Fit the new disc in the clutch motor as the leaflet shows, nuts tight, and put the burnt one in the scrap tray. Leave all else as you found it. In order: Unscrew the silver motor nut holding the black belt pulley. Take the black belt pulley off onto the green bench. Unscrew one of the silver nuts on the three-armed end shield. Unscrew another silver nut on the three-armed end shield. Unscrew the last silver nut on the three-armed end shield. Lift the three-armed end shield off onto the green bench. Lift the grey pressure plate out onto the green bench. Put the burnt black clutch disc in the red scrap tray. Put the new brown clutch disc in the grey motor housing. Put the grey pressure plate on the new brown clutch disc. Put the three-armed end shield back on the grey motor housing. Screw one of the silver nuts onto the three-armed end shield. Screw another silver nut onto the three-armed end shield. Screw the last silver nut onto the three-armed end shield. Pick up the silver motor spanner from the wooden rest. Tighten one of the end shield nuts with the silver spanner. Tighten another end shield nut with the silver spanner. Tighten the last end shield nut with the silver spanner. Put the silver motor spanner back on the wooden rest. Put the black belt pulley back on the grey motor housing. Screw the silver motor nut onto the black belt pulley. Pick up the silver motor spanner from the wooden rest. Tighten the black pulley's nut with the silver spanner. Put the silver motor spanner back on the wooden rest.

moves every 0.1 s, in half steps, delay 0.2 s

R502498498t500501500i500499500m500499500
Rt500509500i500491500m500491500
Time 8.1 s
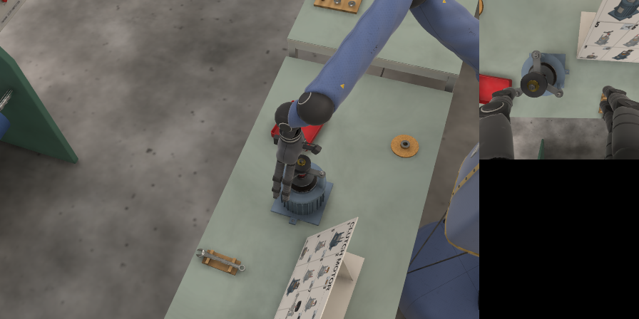C557 R497856466500600500457500410152t500408677i515590678m485590678e581757540

R500500500t500512500i500488500m500488500
Rt500511499i500489499m500489499
R500500498t500508499i500490499m500490499
Rt500507500i500489500m500489500
Rt500506500i500488500m500488500
Rt500506500i500488500m500488500
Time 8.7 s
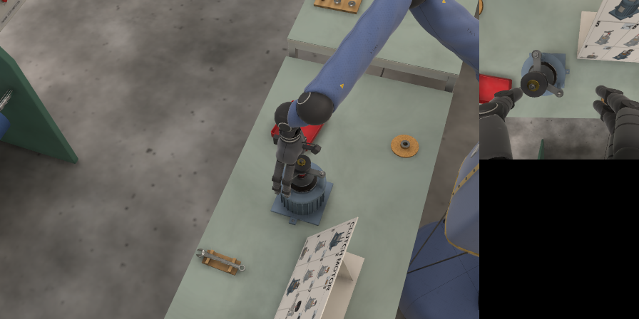C557 R497856466500600500457500410131t500422676i515575678m485575678e581757540

Rt500507500i500488500m500488500
Rt500508500i500488500m500488500
R503496496t500508500i500488500m500488500
Rt500509500i500488500m500488500
Rt500509500i500495500m500495500
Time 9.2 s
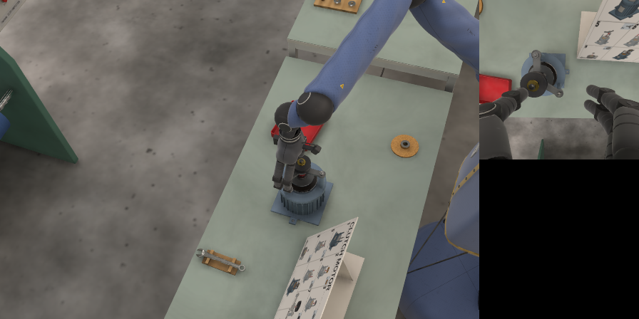C557 R497857466500600500457500410102t500432677i515557678m485557678e581757540

Rt500510500i500495500m500495500
Rt500510500i500496500m500496500
Rt500510500
R502490498t500503500i500497500m500497500e496496499
R502480498t500512499i500489499m500489499e496484499
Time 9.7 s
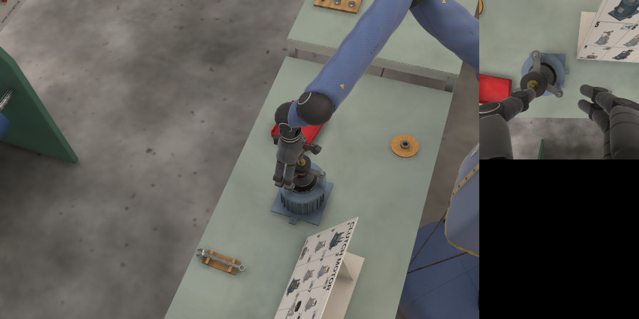C557 R497856466500600500457500410077t500447677i515546678m485546678e581757540

R502468498t500503500i500497500m500497500e496472499
R502458498t500514498i500491499m500491499e496464497
R500448498t500498500i500505500m500505500e499458496
R501446496e499458496
R503450496e498460498
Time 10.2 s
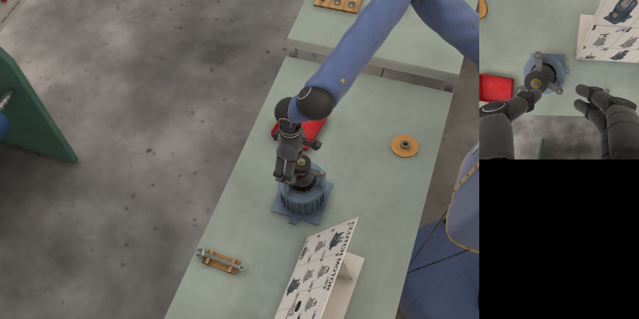C557 R497850466500600500457500410058t500458676i515539678m485539678e581751540

R502458498e496462499
R500458500e496462499
R500458498e496462499
R503458496e496462499
R503458496e496462499
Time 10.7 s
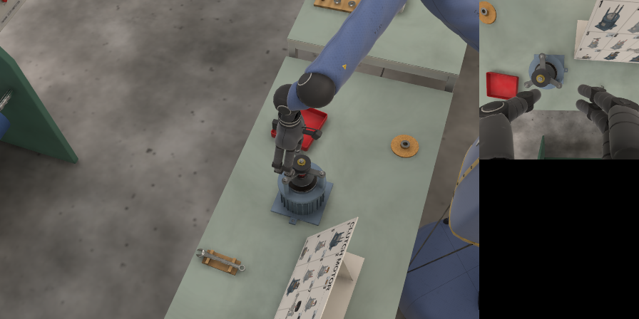C557 R497837466500600500457500409066t500455676i515543678m485543678e582739539

R502456498e496462499
R500458498e496462499
R500456498e496462499
R502456498e496462499
R502456498e498462500
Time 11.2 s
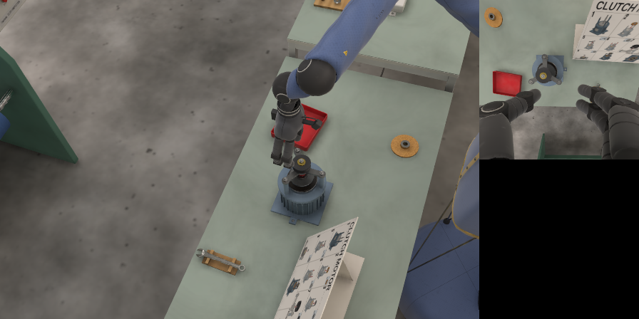C557 R497826466500600500457500410066t500455676i515543678m485543678e582727539

R502460498e496464499
R502462498e494464499
R503466496e492466501
R501476496e492476501
hold
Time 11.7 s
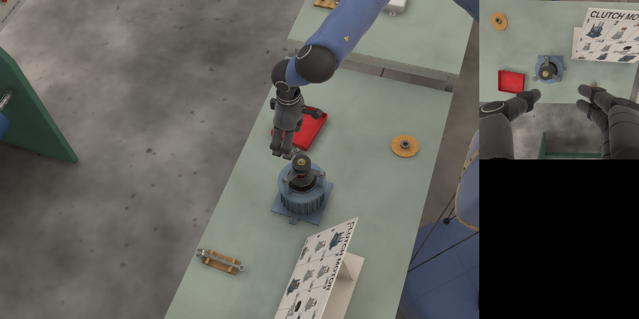C557 R497815466500600500457500410066t500455676i515543678m485543678e582716539

hold
hold
hold
hold
hold
